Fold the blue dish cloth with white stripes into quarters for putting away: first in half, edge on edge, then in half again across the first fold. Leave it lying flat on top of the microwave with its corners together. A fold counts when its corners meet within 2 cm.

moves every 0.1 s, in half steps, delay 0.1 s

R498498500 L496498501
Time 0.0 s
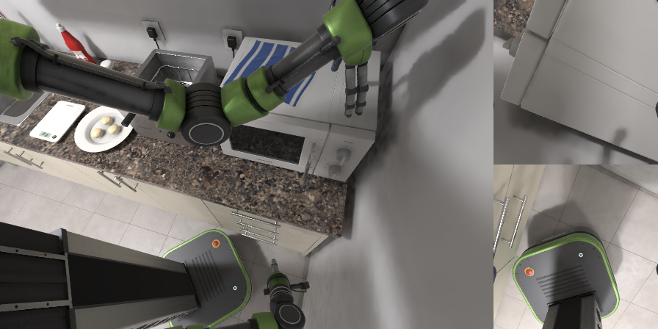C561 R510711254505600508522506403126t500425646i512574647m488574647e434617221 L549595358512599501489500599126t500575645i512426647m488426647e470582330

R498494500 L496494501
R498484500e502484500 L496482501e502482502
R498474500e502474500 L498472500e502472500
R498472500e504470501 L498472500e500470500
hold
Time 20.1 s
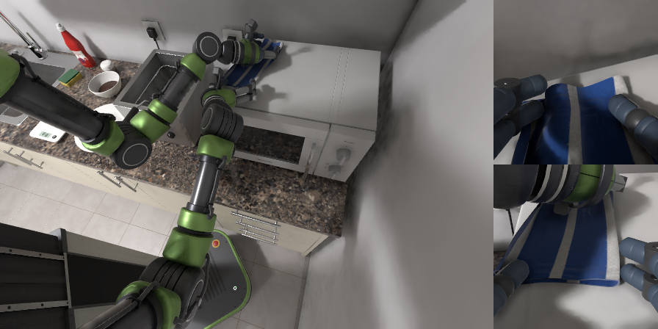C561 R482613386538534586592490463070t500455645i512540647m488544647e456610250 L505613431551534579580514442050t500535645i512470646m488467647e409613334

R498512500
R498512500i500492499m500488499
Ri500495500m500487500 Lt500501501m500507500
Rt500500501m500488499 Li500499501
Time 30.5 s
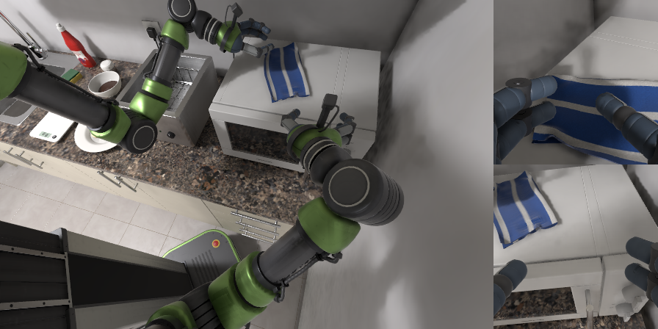C561 R529590331528547584595500469079t500451645i512548646m488547646e471611238 L505597410588535531525521406031t500525646i512477646m488477646e410611343

L534502390500512500500
L536510391500512500500
L535518398502512500500
L532520406502510500500
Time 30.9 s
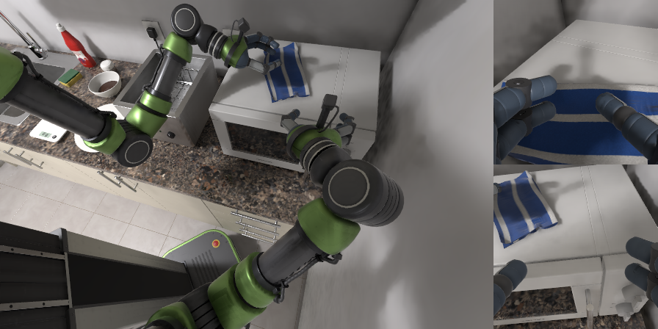C561 R529590331528547584595500469079t500451645i512548646m488547646e471611238 L510597392590535526520521404031t500525646i512477646m488477646e408613334

L525518427500508500500
L516514449500506500500
L508506472
hold
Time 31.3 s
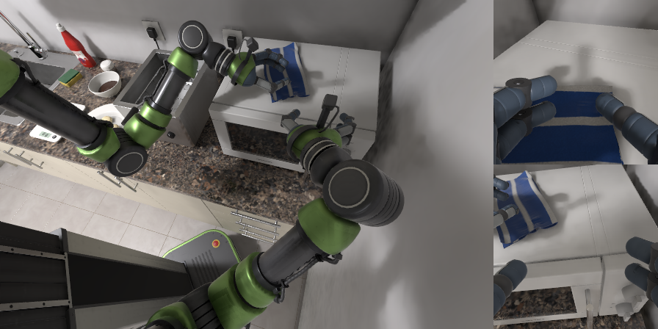C561 R529590331528547584595500469079t500451645i512548646m488547646e471611238 L515601379591535522515522404031t500525646i512477646m488477646e405614329

hold
hold
hold
hold
L502510500
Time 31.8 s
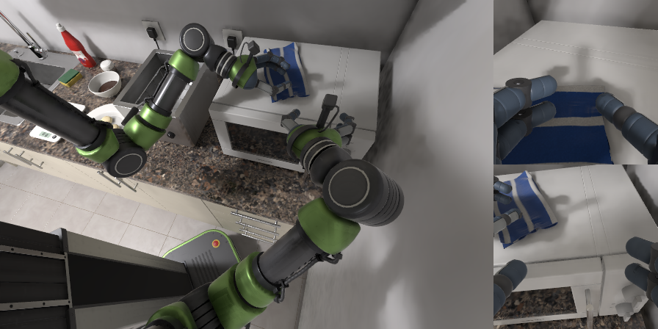C561 R529590331528547584595500469079t500451645i512548646m488547646e471611238 L515601378591535521514522403031t500525646i512477646m488477646e405614329

L507524503
L511542504
L511552504
L506554501
